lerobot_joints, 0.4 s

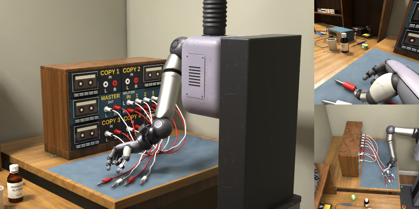R joints 96 10 31 117 -23 48 10, 367 108 839, -13 67 -73, 98 19 0, 14, tips 13 21 104, 13 58 105, 6 36 62, -9 34 55. Torso joints 824. Base. Camera -802 1023 1334, 71 -68 -19, -69 -72 0
{"j1.pos": 96.2, "j2.pos": 9.8, "j3.pos": 30.7, "j4.pos": 116.6, "j5.pos": -23.1, "j6.pos": 47.7, "j7.pos": 10.4, "grip.pos": 17, "thumb_x.pos": 12.6, "thumb_y.pos": 20.5, "thumb_z.pos": 104.4, "index_x.pos": 12.8, "index_y.pos": 58.1, "index_z.pos": 105.4, "middle_x.pos": 5.5, "middle_y.pos": 36.2, "middle_z.pos": 61.7, "ring_x.pos": -8.5, "ring_y.pos": 33.8, "ring_z.pos": 55.3, "t1.pos": 823.7, "forward.pos": 0.0, "left.pos": 0.0, "turn_left.pos": 0.0}

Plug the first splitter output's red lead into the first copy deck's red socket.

{"j1.pos": 93.9, "j2.pos": 7.1, "j3.pos": 31.6, "j4.pos": 113.8, "j5.pos": -21.7, "j6.pos": 48.1, "j7.pos": 10.1, "grip.pos": 17, "thumb_x.pos": 12.6, "thumb_y.pos": 20.6, "thumb_z.pos": 104.4, "index_x.pos": 12.6, "index_y.pos": 58.5, "index_z.pos": 105.4, "middle_x.pos": 5.5, "middle_y.pos": 36.3, "middle_z.pos": 61.9, "ring_x.pos": -8.5, "ring_y.pos": 33.8, "ring_z.pos": 55.2, "t1.pos": 823.6, "forward.pos": -0.1, "left.pos": 0.0, "turn_left.pos": 0.0}
